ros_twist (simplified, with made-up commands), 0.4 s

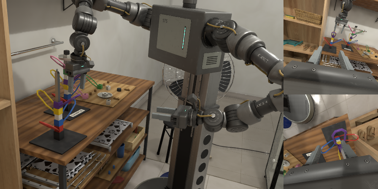R 551 -128 271, 6 -3 -100, 91 42 4, 64. L 380 237 267, 57 -82 -8, -82 -57 0, 54. Base. Camera 1026 981 703, -57 -75 -35, -81 58 8

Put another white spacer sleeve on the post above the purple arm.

right_twist: {linear: {x: -0.184, y: -0.097, z: -0.083}, angular: {x: 0.13, y: -0.11, z: -0.54}}
right_gripper: {position: 0.064}
left_twist: {linear: {x: 0.000, y: 0.000, z: 0.000}, angular: {x: 0.00, y: 0.00, z: 0.00}}
left_gripper: {position: 0.054}
cmd_vel: {linear: {x: 0.000, y: 0.000}, angular: {z: 0.000}}
